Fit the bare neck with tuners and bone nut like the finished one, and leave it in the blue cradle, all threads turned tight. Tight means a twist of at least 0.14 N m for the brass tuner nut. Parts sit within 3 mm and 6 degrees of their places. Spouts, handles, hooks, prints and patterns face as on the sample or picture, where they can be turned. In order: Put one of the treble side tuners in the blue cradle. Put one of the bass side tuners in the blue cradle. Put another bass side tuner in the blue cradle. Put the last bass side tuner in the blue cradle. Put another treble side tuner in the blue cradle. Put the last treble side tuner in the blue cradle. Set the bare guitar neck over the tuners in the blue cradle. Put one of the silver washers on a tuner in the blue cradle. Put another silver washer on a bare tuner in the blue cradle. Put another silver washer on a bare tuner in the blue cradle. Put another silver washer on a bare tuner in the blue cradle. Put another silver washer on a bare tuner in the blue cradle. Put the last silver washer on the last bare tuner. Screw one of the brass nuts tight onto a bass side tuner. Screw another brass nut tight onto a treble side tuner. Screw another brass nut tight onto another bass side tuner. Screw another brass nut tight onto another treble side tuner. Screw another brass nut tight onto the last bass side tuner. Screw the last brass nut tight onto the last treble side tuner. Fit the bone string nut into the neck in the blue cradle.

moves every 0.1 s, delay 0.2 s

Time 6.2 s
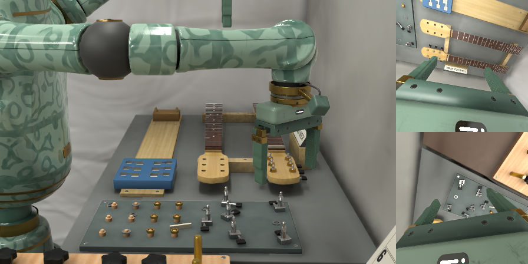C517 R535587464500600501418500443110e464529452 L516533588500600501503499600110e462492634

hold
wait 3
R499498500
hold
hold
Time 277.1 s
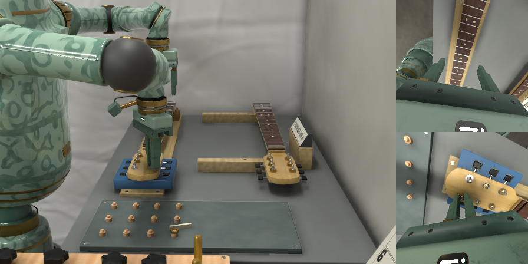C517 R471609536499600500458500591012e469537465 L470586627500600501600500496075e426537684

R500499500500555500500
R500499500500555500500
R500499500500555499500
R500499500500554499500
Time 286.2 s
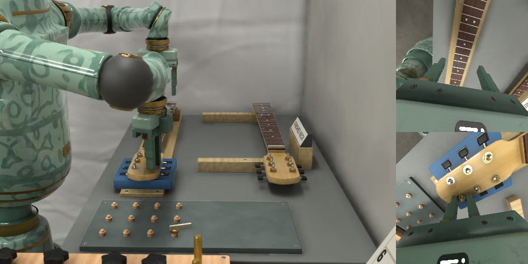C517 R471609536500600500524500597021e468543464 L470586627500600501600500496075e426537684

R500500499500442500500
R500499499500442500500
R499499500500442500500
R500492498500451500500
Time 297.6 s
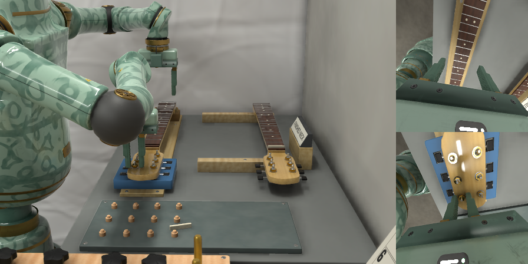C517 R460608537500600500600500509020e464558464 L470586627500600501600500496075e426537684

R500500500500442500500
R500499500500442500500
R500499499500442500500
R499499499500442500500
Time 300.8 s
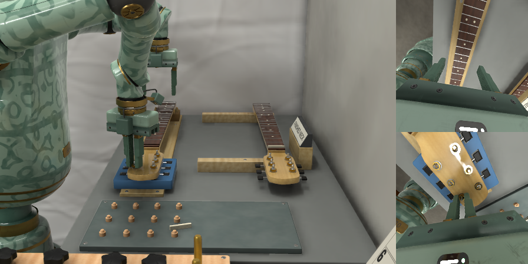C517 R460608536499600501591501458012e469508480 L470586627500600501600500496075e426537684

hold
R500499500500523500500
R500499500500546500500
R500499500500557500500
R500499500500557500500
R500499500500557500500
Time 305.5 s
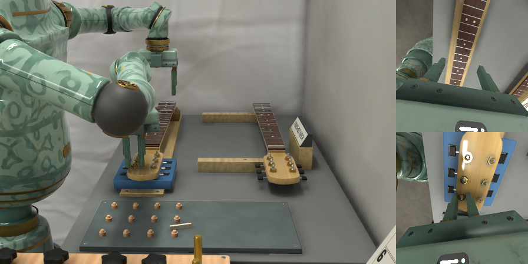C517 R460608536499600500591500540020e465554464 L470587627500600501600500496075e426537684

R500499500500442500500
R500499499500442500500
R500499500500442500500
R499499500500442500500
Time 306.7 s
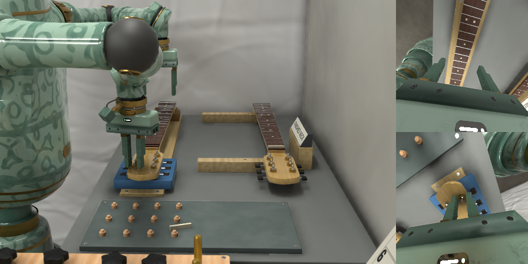C517 R460609536500600500402499521020e470529468 L470586627500600501600500496075e426537684

R499499500500442500500
R500499499500442500500
R500499500500441500500
R500500500500441499500
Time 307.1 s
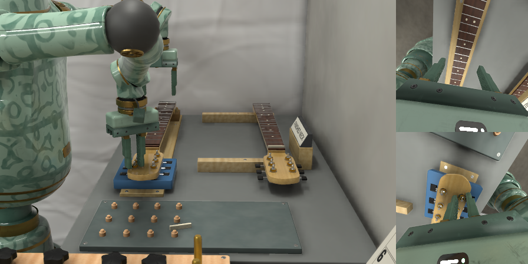C517 R460608536499600500419500442020e470522471 L470586627500600501600500496075e426537684

R499500500500442499500
R499499500499442500500
R500499500499442500500
R500500500500442500500
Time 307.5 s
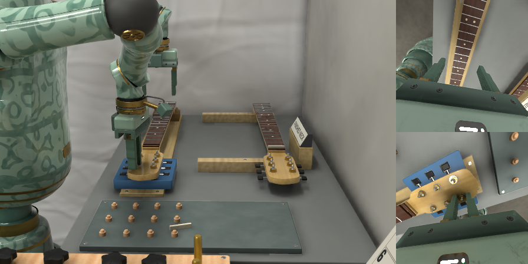C517 R460609536500600501489501401020e470515475 L470586627500600501600500496075e426537684

R499500500500442500500
R499499499500441500500
R500499500499445500500
R500500500499465500500
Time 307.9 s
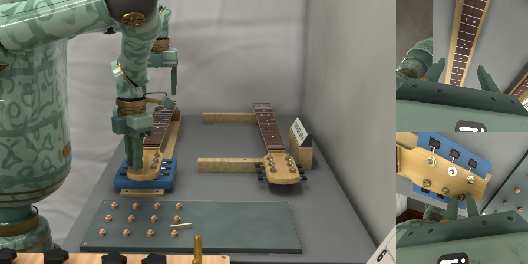C517 R460609536500600501566501425020e469510478 L470586627500600501600500496075e426537684

R500500500500486500500
hold
R500499499500500500480
R499499500
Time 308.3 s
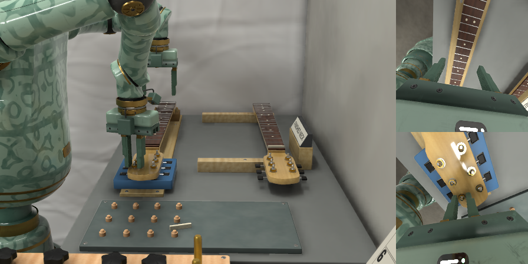C517 R460608536499600500595501469020e468507481 L470587627500600501600500496075e426537684

hold
hold
hold
hold
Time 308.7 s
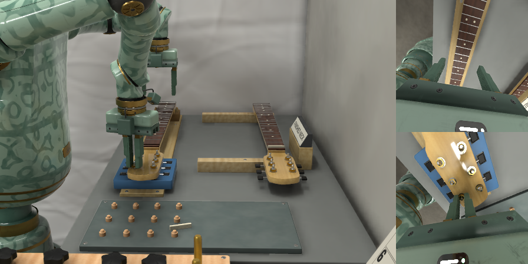C517 R460608536499600500595501469012e468507481 L470586627500600501600500496075e426537684

hold
R500499500500524500500
R500499500501547500500
R500499500501558500500
R500499500500558500500
R500499500500558500500
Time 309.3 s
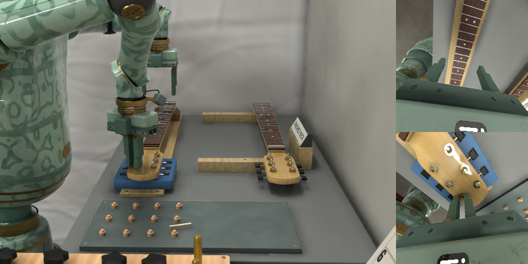C517 R460608536500600500580500441012e469508479 L470586627500600501600500496075e426537684

R501500500500558500500
R501499500501559500500
R501499500501559499500
R501499499500558499500
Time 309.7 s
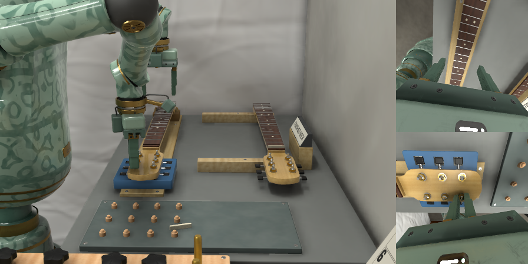C517 R460608536499600500510500401012e470514476 L470586627500600501600500496075e426537684

R501499499500558500500
R501499499500559500500
R500499499500559500500
R500499499500559499500
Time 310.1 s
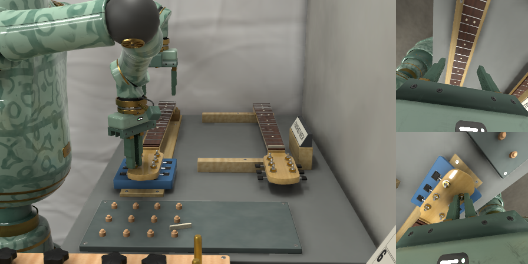C517 R460608536499600500433500426012e470520472 L470586627500600501600500496075e426537684

R500499499500558499500
R500499499500558500500
R500499499500558500500
R499499499500559500500
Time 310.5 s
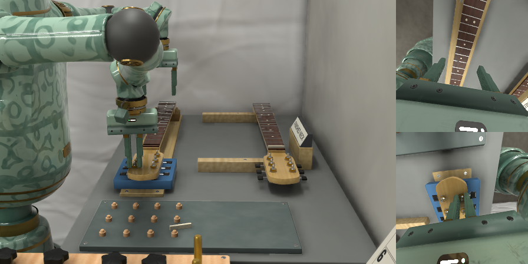C517 R460609537500600501400500501012e470527469 L470587627500600501600500496075e426537684

R499499499500559500500
R499499499500558500500
R499499499500558500500e498515496
R499499499500558500500
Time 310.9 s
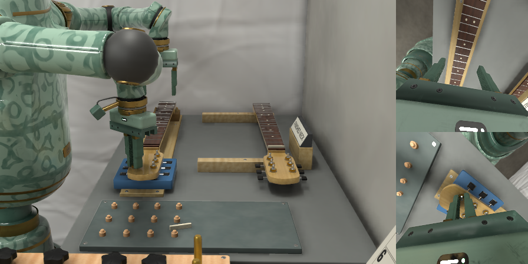C517 R460609537500600501434499575012e469535466 L470587627500600501600500496075e426537684

R499499499500558501500
R499499500500558501500
R499499500500558500500
R499499500500558500500
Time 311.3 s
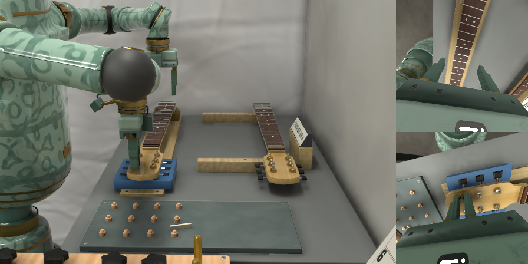C517 R460609536500600500511500599012e468542465 L470587627500600501600500496075e426537684

R499499500500558500500
R499499500500559500500
R500499501500558500500
R500499501501558500500
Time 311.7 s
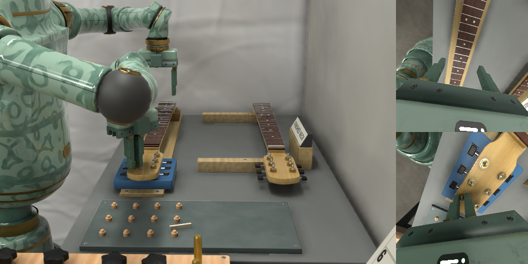C517 R460609536499600500581500558012e466551464 L470586627500600501600500496075e426537684

R500499501501554500500
R500499500500535500500
R500499500500514500500
hold
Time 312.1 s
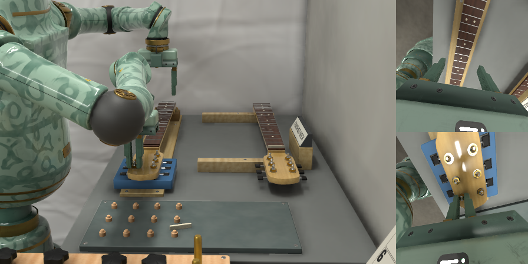C517 R460609536499600501598501480012e463560464 L470586627500600501600500496075e426537684

hold
R500499500500499499510
R500499500500500499508
R499499500500496500500
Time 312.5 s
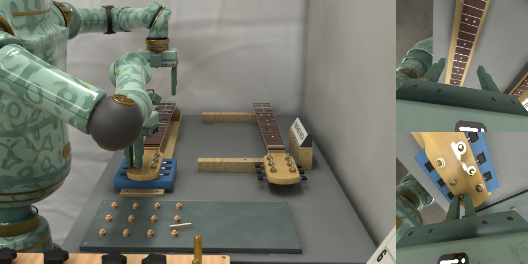C517 R460609536499600501595501468012e463561464 L470586627500600501600500496075e426537684

R499500500500477500500
R500500500500457500500
R500500500499446500500
R499499500499444500500
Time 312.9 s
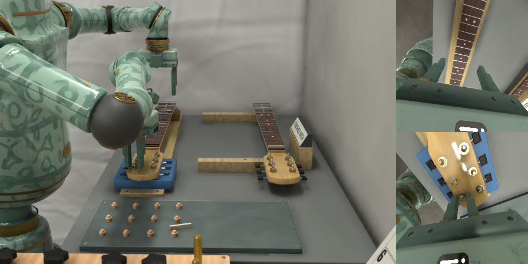C517 R460608536500600501598500481020e463560464 L470586627500600501600500496075e426537684

R499499500500444500500
R499499500500444500500
R500500499500445500500
R500500500500444500500
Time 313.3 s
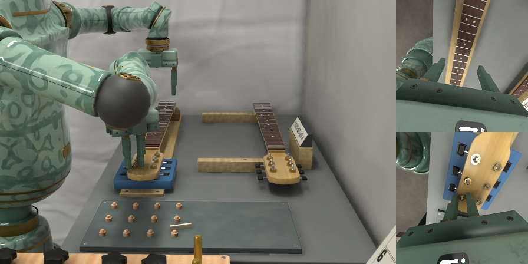C517 R460608537500600500583500556020e466551464 L470587627500600501600500496075e426537684

R500499500500444500500
R499499500500444500500
R499499500500445500500
R500500500500444500500
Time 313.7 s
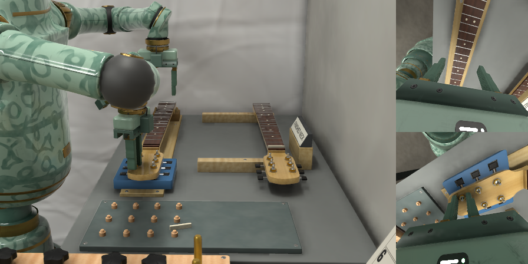C517 R460609536500600500517500599020e468543465 L470587627500600501600500496075e426537684

R500499500500444500500
R499499499500444500500
R499499499500444500500
R499500500500444500500
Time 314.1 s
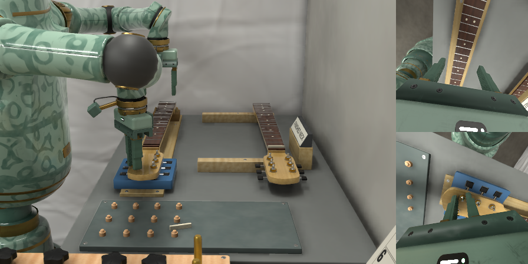C517 R460609536500600500441499581020e470535467 L470587627500600501600500496075e426537684

R500500501500444500500
R500499500500444500500
R500499500500444500500
R499499500500444500500
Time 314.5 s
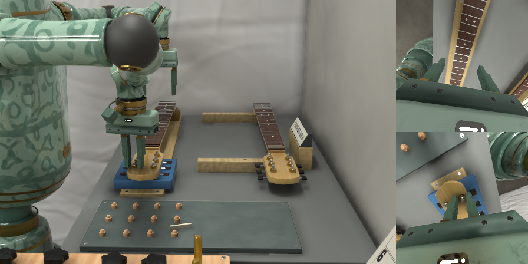C517 R460609536500600500401499513020e470527469 L470586627500600501600500496075e426537684

R500500500500444500500
R500500499500444500500
R500499499500444500500
R499499500500444500500
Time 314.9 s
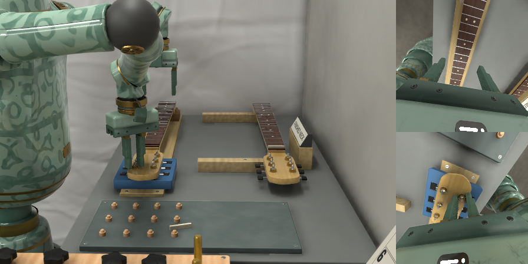C517 R460609536499600500422500438020e470521472 L470586627500600501600500496075e426537684

R499499500500444500500
R500500500500448499500
R500500500500467500500
R499500500499487500500
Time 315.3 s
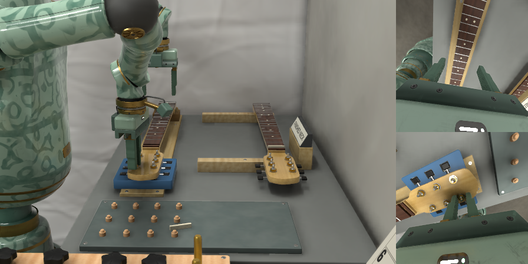C517 R460609536499600501491500400020e470515475 L470586627500600501600500496075e426537684

R499499500
R500499500500500500480
hold
hold
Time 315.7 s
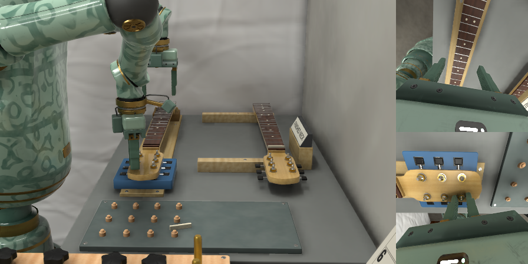C517 R460609536500600500520500402020e470513477 L470586627500600501600500496075e426537684

hold
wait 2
R500500500500523500500
R500500500500546500500
R500500499500558500500
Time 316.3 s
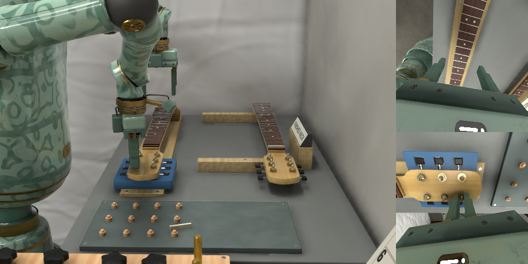C517 R460609536499600500520500402012e470513477 L470586627500600501600500496075e426537684

R500500499501558500500
R500500499500558500500
R500500499500558500500
R500500499500559500500
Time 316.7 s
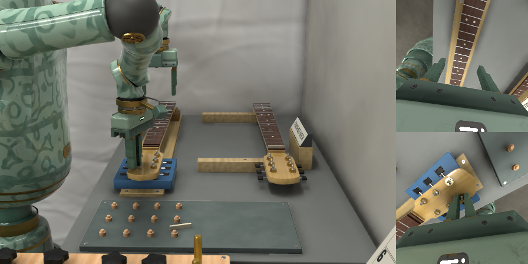C517 R460609536499600500450500414012e470518473 L470586627500600501600500496075e426537684

R500500499500559500500
R500500499500558500500
R500500499500558500500
R500500499500558500500
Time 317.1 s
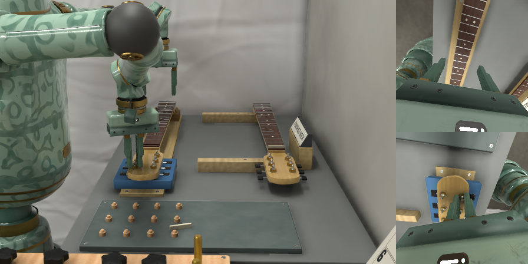C517 R460609536499600500402499480012e470525470 L470586627500600501600500496075e426537684

R500500499500559500500
R499500499500559500500
R499500499500558500500
R499500500500558500500
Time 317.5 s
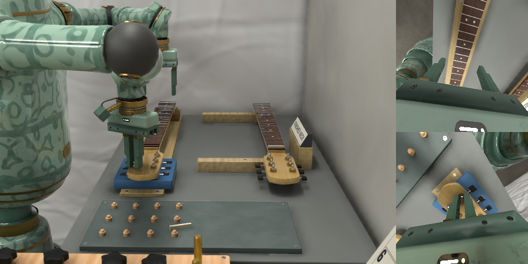C517 R460609536499600500419499559012e470532467 L470586627500600501600500496075e426537684

R499500500500559500500
R499500500500559500500
R499500500500557500500
R499500500501547500500
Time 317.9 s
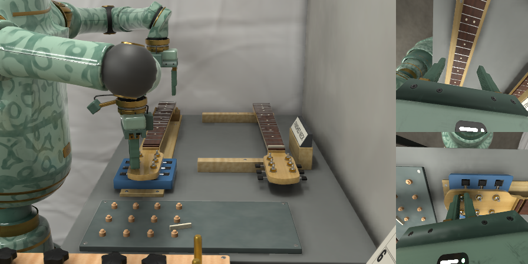C517 R460609536500600500490500599012e469540465 L470586627500600501600500496075e426537684

R500500500501534500500e497509498
R500500500500519500500
hold
hold
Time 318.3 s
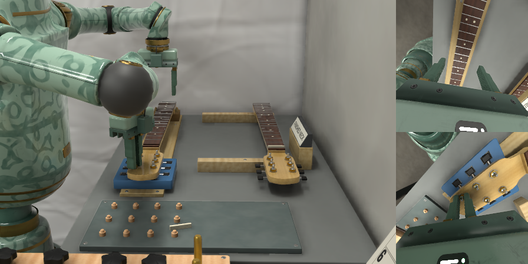C517 R460609536500600501553500585012e467547464 L470586627500600501600500496075e426537684

hold
R500500500501501500510
R500500500501501500509
R499500500500501500500
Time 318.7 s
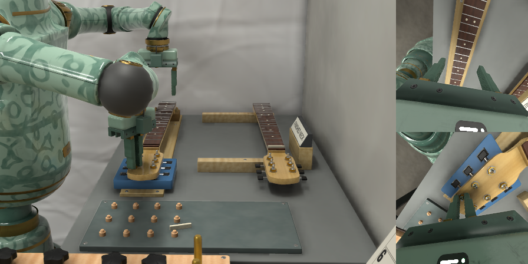C517 R460609536500600500557500582012e467547464 L470586627500600501600500496075e426537684

R499499500
R500497500500499500500
R501486497500494500500
R503476492500488500493
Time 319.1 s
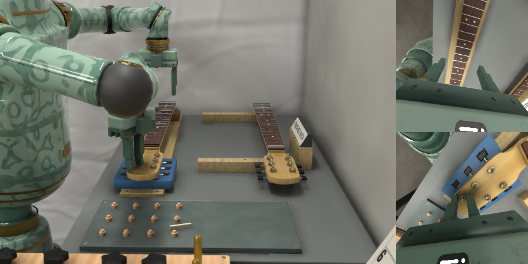C517 R460609536500600500558500581021e467547464 L470586627500600501600500496075e426537684

R510481478500484500500
R518495463500482500500
R522505454500481500500
R523508453500481500500
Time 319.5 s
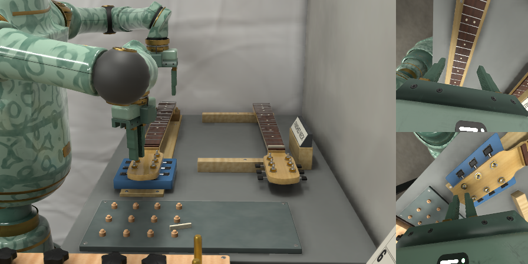C517 R463602530500600501543499590014e466541460 L470587627500600501600500496075e426537684

R522509454499481500500
R522509455499481500500
R522509455499481500500
R523509454500481500500
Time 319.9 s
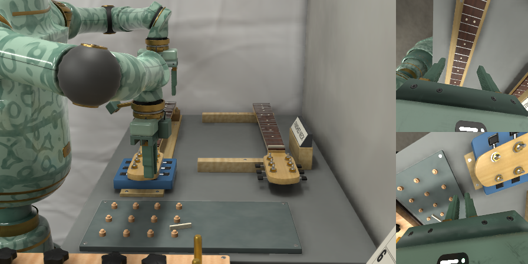C517 R473605511500600501517500599014e457537443 L470586627500600501600500496075e426537684

R523509454500481500500
R522509455500481499500
R521509457499482499500
R519508461499484500500
